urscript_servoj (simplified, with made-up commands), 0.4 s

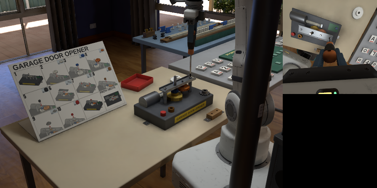R joints 15 8 101 0 71 127, 500 -118 294, 1 0 -100, 61 -79 1, 31. Torso joints 398. Base. Camera -491 636 645, 80 -41 -44, -47 -88 -3
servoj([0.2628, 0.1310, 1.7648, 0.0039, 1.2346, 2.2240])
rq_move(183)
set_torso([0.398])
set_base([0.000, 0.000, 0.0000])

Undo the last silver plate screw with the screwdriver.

servoj([0.2633, 0.1309, 1.7630, 0.0073, 1.2367, 2.2679])
rq_move(205)
